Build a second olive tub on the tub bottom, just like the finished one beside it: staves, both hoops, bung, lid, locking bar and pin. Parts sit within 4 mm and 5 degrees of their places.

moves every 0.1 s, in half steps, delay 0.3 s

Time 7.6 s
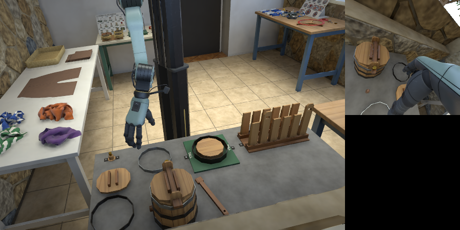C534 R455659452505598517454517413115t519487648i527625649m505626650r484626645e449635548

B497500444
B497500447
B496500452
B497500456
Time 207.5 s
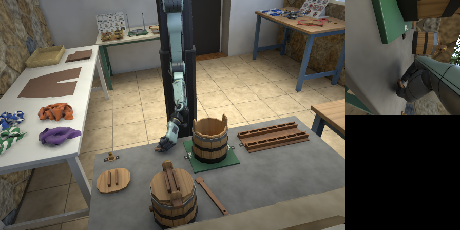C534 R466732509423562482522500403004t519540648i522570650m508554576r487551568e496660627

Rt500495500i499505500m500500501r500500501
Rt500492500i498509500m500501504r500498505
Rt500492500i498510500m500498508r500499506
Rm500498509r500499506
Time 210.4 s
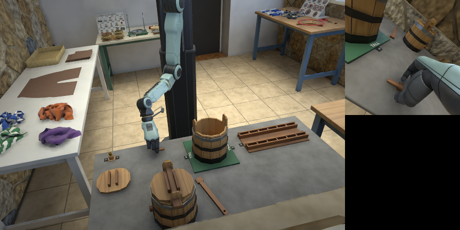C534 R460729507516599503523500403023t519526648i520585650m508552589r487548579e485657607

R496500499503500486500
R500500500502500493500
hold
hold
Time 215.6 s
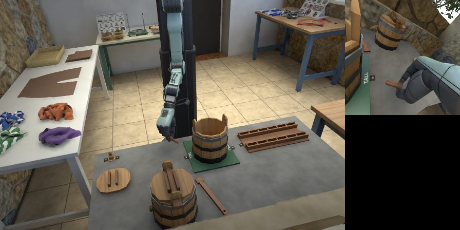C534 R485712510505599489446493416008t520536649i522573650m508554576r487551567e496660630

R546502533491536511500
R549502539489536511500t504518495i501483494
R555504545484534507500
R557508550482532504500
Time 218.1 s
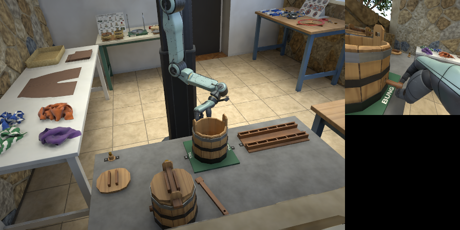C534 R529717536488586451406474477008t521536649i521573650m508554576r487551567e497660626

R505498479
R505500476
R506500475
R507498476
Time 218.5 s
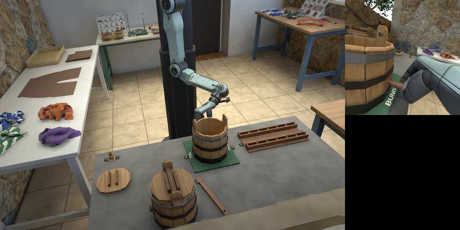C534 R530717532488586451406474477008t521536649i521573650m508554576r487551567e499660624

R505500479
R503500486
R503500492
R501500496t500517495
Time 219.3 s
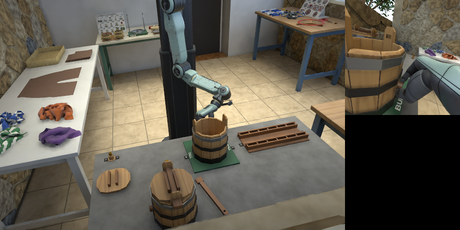C534 R531717525488586451406474477008t520537649i521573650m508554576r487551567e503659620

Rt500499500i500501500
hold
Rt500499500
Ri500501500
Rt500497500i499503500
Rt500493500i499508500m500498503r500499503
Rt500494500i499509499m500499504r500497507
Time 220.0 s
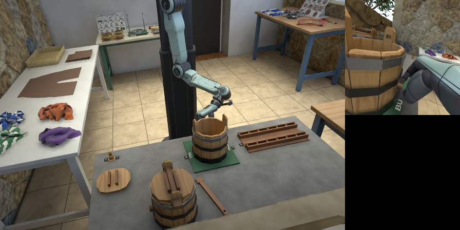C534 R531717525488586451406474477012t520534649i521576651m508554576r487551567e503659620

Rt500497500i499506499m500499509r500497508
Rt500501500i500501500r500499507
Rt500501500m499500507r500500505
Ri500498500m499499504
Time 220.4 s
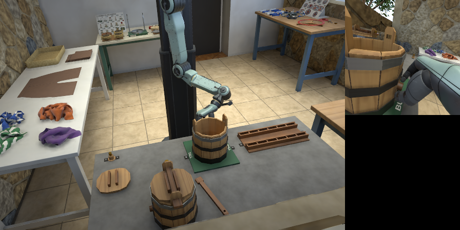C534 R531717525488586451406474477021t519528649i520584650m508553581r487548574e503659620

Rm500500503r500500502
Rm500500502
Rm500501502r500500501
hold
R499500501
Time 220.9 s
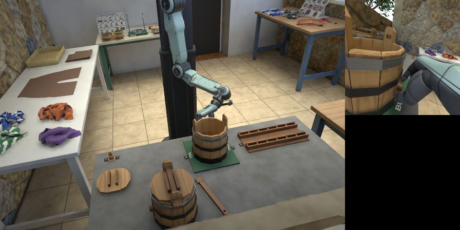C534 R531717525488586451406474477019t520529649i520583650m508552589r487548579e503659620

R498498507
R497494514
R494486525
R492474535
R490458538
R487448535
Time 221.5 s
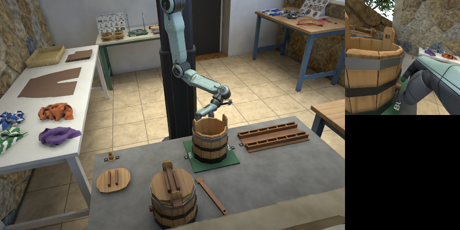C534 R531716528488586451406474477019t520529649i520583650m508553589r487548580e501660623

R478454524503498500500
R467466504507496502500
R449484474514494503500
R434500452520490503500
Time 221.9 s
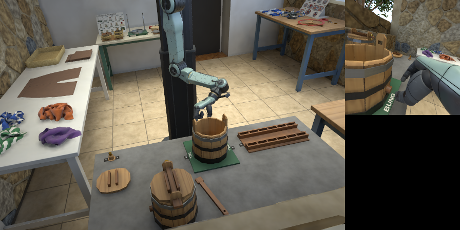C534 R527706536489587452406475476019t520529649i520583650m508553589r487548580e494660628

R427506442521490502500
R427506440520490503500
R427502437520490503500
R426500435520492500500
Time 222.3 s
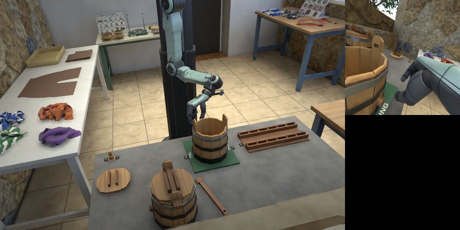C534 R516704529490592462408477467019t520529649i520583650m508553589r487548580e493660631

R423500432518494499500
R418498427520496497500
R413500422518496496500
R414504420516498496500
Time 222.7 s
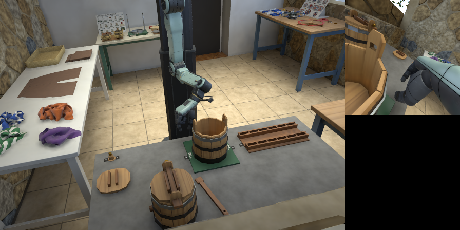C534 R500705516493597477411484458019t520529649i520583650m508553589r487548580e497660624

R415510421514498495500
R421514424513498496500
R430516431511498497500
R451514450507498499500
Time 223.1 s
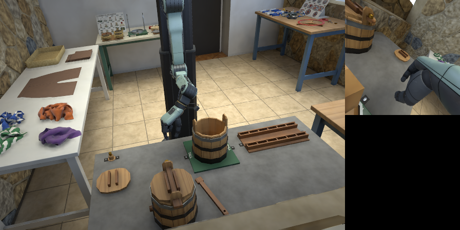C534 R481706499498600492412494454019t520529649i520583650m508553589r487548580e498657605

R472508468503500500500
R489502486
hold
R500500500
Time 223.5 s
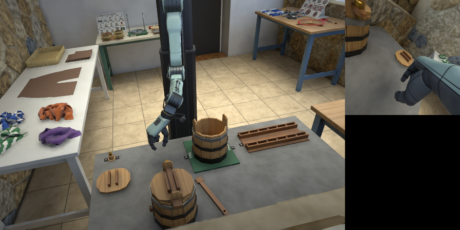C534 R468710487500600500412500452019t520529649i520583650m508553589r487548580e495653591

hold
hold
hold
R501500499
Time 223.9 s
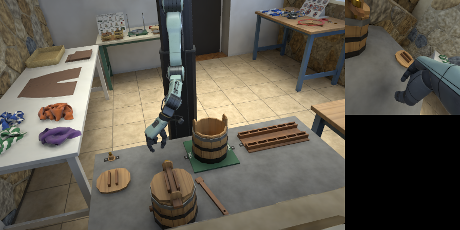C534 R467710486500600500412500452019t520529649i520583650m508553589r487548580e495653590

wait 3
Rt500498500i500503501m500500502
Rt499488502i502514503m499499516
Rt500474502i505529502m498518542
Rt501469500i507530499m498553554
Rt501471497i507523497m501569540
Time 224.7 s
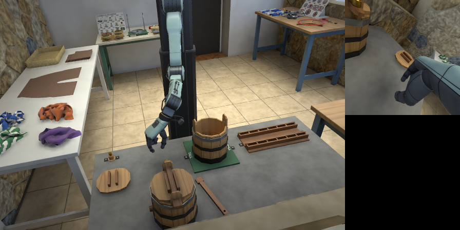C534 R467710486500600500412500452025t519526649i520589652m508552594r487548580e495653590

Rt500481497i506515497m502546516
Rm502524501
Rm501510499
Rm500507500
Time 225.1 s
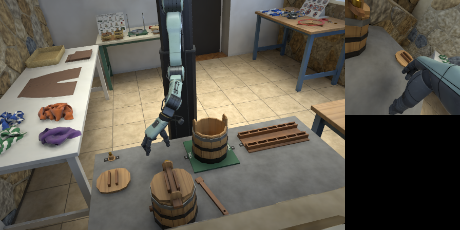C534 R467710486500600500412500452110t520490648i529622650m507616650r487548580e495653590

hold
hold
B503500496
B510500486
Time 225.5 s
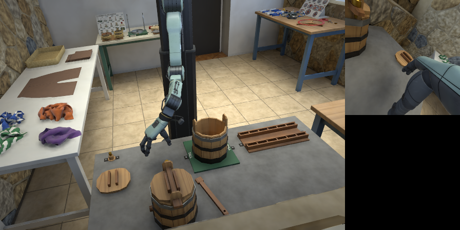C534 R467710486500600500412500452115t520487647i530624650m508625650r487548580e495653590

B520499472
R497502494 B530499460
R496504493 B536498452
B539498447
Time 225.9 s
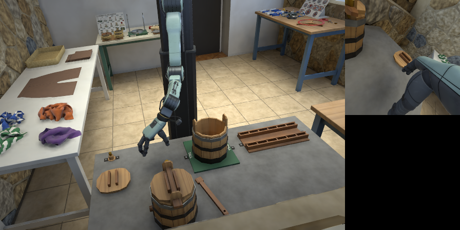C534 R460710483500600499410499456115t519487647i530624650m508625650r487548580e492653586

B539498449
R499498504 B535499454
B528499462
B518499474
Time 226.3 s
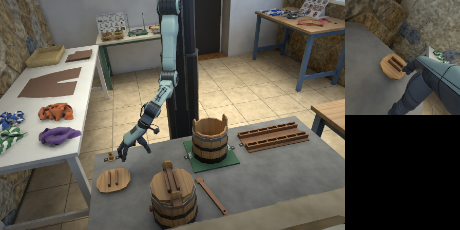C534 R433710473500600500404500471115t519487647i530624650m508625650r487548580e481653570

R503498502500500500500 B508500489
R505496503
hold
hold
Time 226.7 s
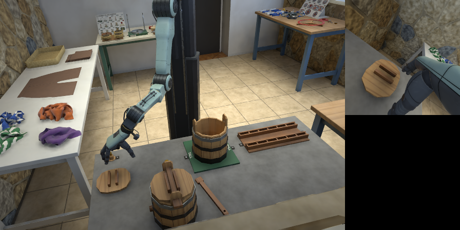C534 R418711470501600500402501479115t519487647i530624650m508625650r487548580e475653563

hold
hold
hold
hold
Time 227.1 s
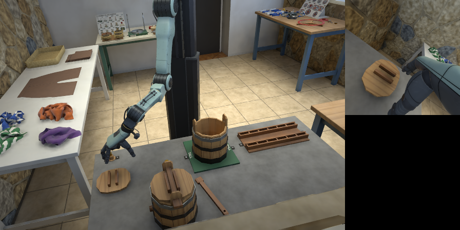C534 R419710471500600500402500479115t519487647i530624650m508625650r487548580e475653563

hold
hold
hold
hold
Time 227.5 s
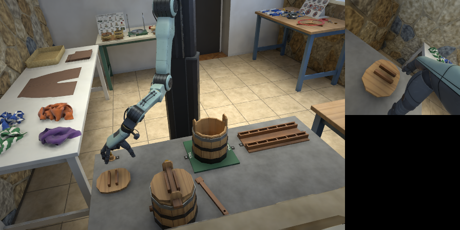C534 R419710471500600500402500479115t519487647i530624650m508625650r487548580e475653563

hold
hold
hold
hold
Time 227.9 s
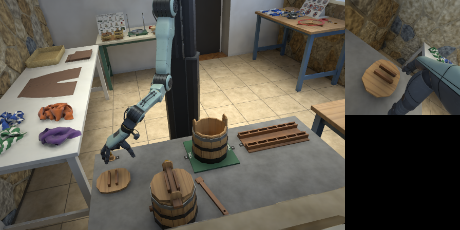C534 R419710471500600500402500479115t519487647i530624650m508625650r487548580e475653563

hold
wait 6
R493506484t500508501i500498500m500497500
R483514465t500512501i500494500m500494500
R474520448t500514501i500492500m500491500
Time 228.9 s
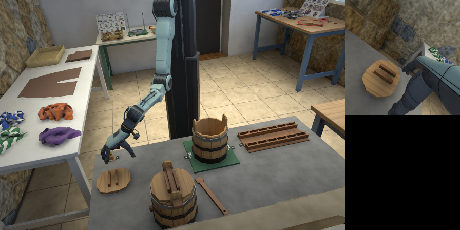C534 R419710470500600500402500479115t519487647i530624650m508625650r487548580e475653563

R468526438t500512501i501492499m500490500
R471522442t500511500i501492499m500489500
R478516458499498502500t500511500i500491500m500489500
R487508474t500506500i500490500m500489500
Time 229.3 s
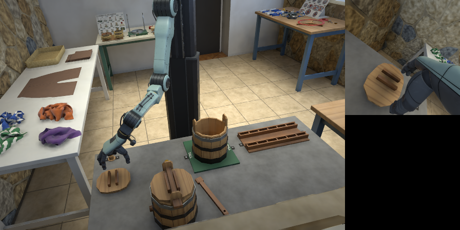C534 R414715460500600500402500479094t520502649i530614650m508616650r487548580e470647551

R494504490t500505500i500489500m500489500
R498500496t500504500i500495500m500495500
Ri500496500m500495500
Rm500499500
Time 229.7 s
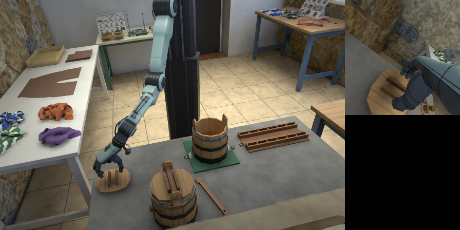C534 R410717453500600500403500478068t520513649i531600650m508600650r487548580e467642543

Rt500507500i500495500m500496500r500500498
Rt500501500i500499500m500499500r500499500
Rt500506500i500496500m500496500r500500499
Rt500497500i500501500m501500500r500500501
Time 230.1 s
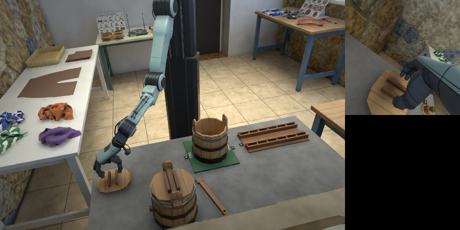C534 R410717453500600500403500478059t520518649i531596650m508597650r487548579e467642543

hold
hold
R500504500m500501500
R500508500
R500514500
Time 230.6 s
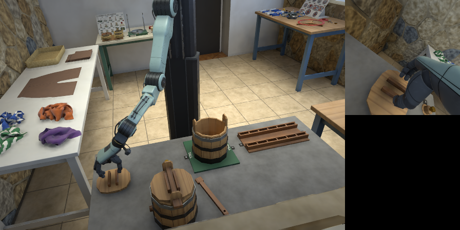C534 R410717453500600500403500478061t520516649i531596650m509596650r487548579e467642543

R500522500
R500526500
R500526500
R501522498
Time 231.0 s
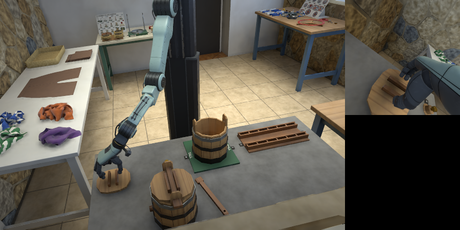C534 R410722453500600500402500478062t520516649i531596650m508597650r487548580e467641543

R502516501
R502508501
hold
hold
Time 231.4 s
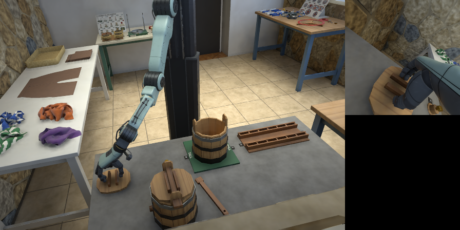C534 R410726453500600500403500478062t520516649i531596650m508597650r487548580e466640541

Rt500502500i500498500m500498500
Rt500505500i500495500m500495500
Rt500505500
Rt500505500i500495500m500495500
Rt500504500i500495500m500495500
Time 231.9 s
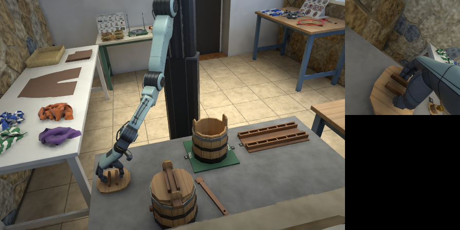C534 R411726453500600500403500478056t520519649i531593650m508593650r487548580e466640541

Rt500504500i500495500m500495500
Rt500504500i500499500m500499500
R500500500t499500500i500499500m500499500
Rt501512498i499493499m500494498r500500498
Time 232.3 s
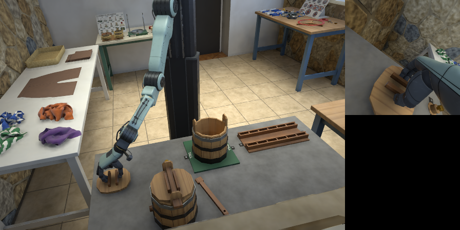C534 R410726453500600500402500478047t520523649i531589650m508589650r487548580e466640541

Rt502524494i499487497m499488496r500500496
Rt503531492i498484496m499485495
Rr500500496
Rt503531492i498483497m499484496r500500497
Rr500500497
Rr500501497
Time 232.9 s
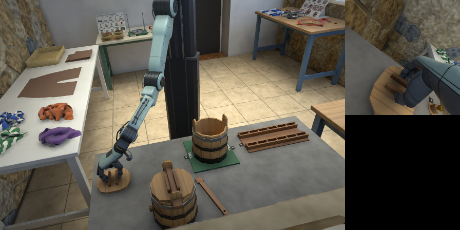C534 R410726453500600500403500478043t520525648i530587650m508587649r487548575e466640541

R500498500
R500488500t503532491i499484496m500485495r500501497
R502474501
R503454502r500501497
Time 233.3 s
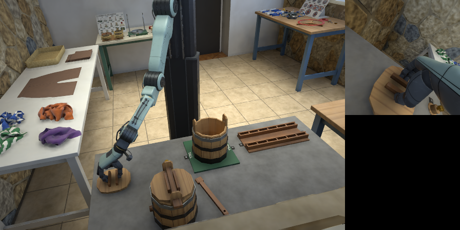C534 R410726453500600500403500478043t520524649i530586650m508586650r487549571e466640541

R508438502500496500500
R519432506500490500500
R533434512501486498500r500502499
R546436517501480498500
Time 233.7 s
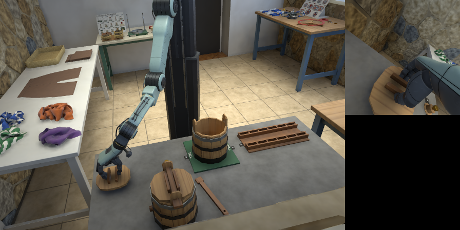C534 R412715454500600500403499476043t520525649i531586650m508587650r487550568e468643545

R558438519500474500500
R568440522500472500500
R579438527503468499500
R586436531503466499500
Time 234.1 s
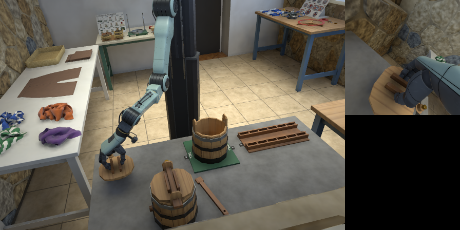C534 R423701458500600499408499460043t520525649i531586650m508587650r487552567e473649555

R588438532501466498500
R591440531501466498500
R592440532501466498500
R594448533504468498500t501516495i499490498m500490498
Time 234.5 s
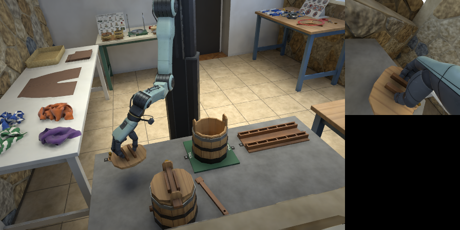C534 R439689464499600500420499440043t520525649i531586650m508586650r487552567e480655566

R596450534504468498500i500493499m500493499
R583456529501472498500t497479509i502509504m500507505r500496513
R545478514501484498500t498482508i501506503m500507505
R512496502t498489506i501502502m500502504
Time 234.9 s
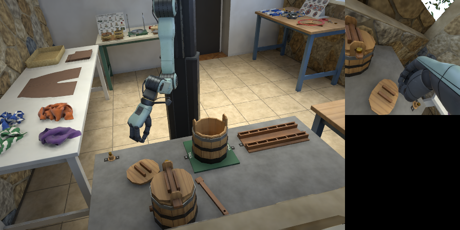C534 R460676471499600500437499422000t522557641i529569647m508568645r487552567e484657574

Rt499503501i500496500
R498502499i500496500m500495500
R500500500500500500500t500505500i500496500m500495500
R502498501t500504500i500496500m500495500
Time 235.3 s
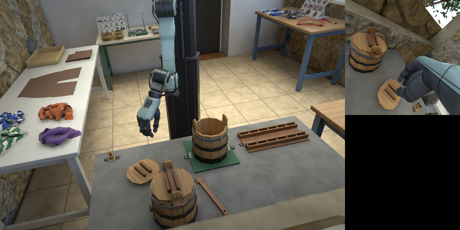C534 R466673473500600500443500418012t519542649i531573650m508572650r487548580e485657575

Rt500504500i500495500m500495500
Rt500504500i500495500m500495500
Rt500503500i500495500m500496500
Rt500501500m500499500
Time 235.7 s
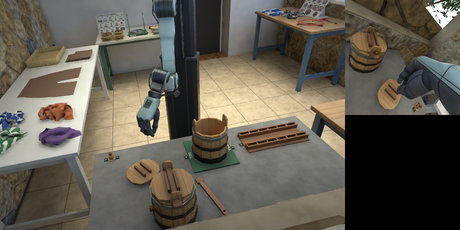C534 R466673473500600500443500418001t519547649i531568650m508566650r487548580e485657575

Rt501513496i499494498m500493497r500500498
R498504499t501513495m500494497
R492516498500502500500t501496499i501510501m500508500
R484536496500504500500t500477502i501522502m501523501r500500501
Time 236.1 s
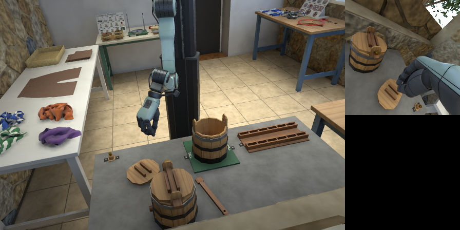C534 R466673473500600500443500418000t520552648i531563650m508562650r487548579e485657575

R477556492500506500500t500470502i501526501m501530502
R469574489500510500500t499470501i499522500m500520500
R463586488499512502500i499514499m499514499
R460590486497510501500
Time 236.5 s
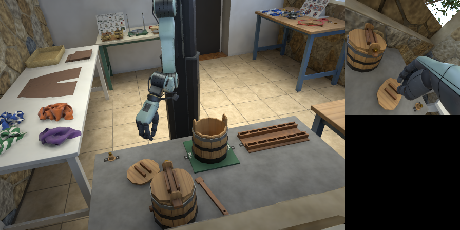C534 R462683471500600501439500420039t520528650i532586651m509587651r487548579e485658577

R460592486497510501500
R461590487499512502500
R464582486497510501500
R469568489497508501500
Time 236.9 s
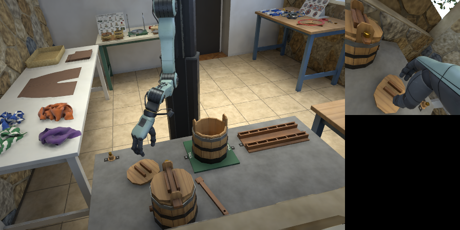C534 R453703469500600501433501426061t519516649i531596650m508597650r487548579e484658578

R479546493499506502500
R489526496499504502500
R494512499
hold
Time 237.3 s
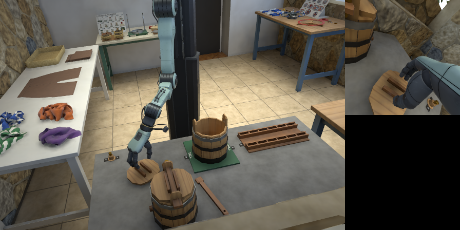C534 R448716466500600501429500430061t519516649i531596650m508597650r487548579e482657575

R500500500
hold
hold
hold
hold
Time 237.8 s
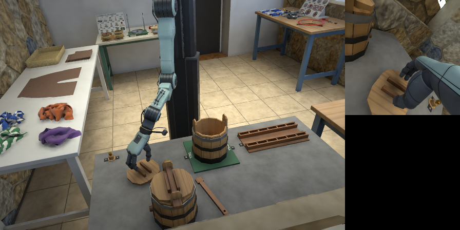C534 R447718466499600500429500430061t519516649i531596650m508597650r487548579e482657575

R500504500
R498510499
R498518499
R500524500
R500526500
R500526500
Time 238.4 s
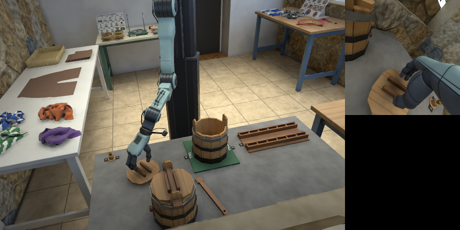C534 R447720466499600500429500430061t519516649i531596650m508597650r487548579e482657575

R501520498
R500512500
R500504500
hold
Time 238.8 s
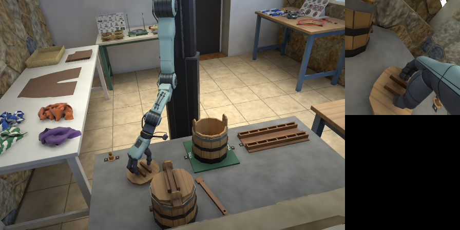C534 R447726466499600500429500430061t519516649i531596650m508597650r487548579e482657574

hold
Rt500505500i500498500m500498500
Rt500508500i500495500m500495500
Rm500495500
Rt500505500i500495500m500495500
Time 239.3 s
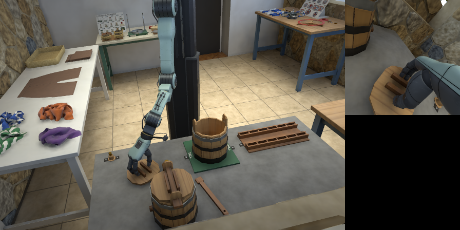C534 R447726466499600500429500430058t519518649i531595650m508596650r487548579e482657574

Rt500504500i500494500m500495500
Rt500499500i500494500m500495500
Ri500499500m500495500
Rt501512498i499494499m500495499r500500499
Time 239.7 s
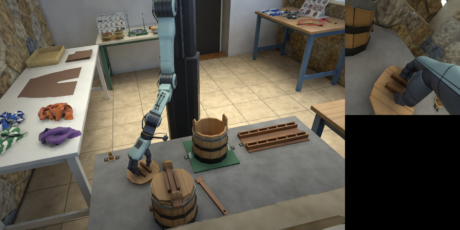C534 R447726466499600500429500430047t519523649i531590650m508590650r487548579e482657574

Rt502526494i499490498m500492497r500500497
Rt503535490i499485496m500487495r500500496
hold
Rt503533491i498483496m499484495r500500497
Rr500500497
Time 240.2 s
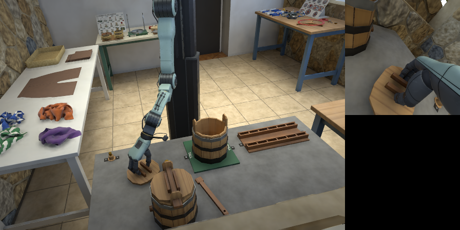C534 R447726466499600500429500430043t519525649i531587650m508588650r487548577e482657574

Rr500500497
Rr500501497
hold
Rr500501497
